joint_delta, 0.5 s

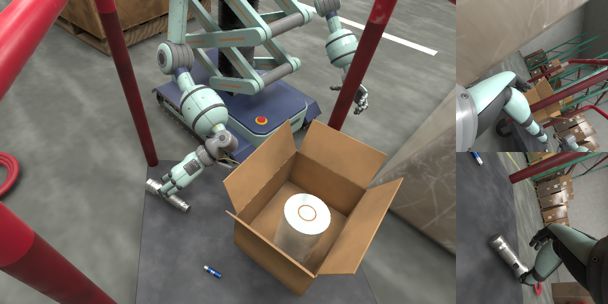R joints 2 19 2 73 -40 -93 64, 316 -549 245, -55 -33 -77, 26 -94 21, 65, tips 15 5 125, 23 85 126, 6 85 126, -10 40 67. L joints 15 25 -43 52 -13 59 135, 466 106 338, -11 -98 17, -99 11 3, 96, tips 15 12 123, 21 -106 124, 4 -106 125, -13 -107 122. Torso joints 21. Camera 777 -740 935, -49 45 -75, 66 75 1

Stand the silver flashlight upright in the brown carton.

R500500500499500500501492t500505500i500498500m500499499r500500499
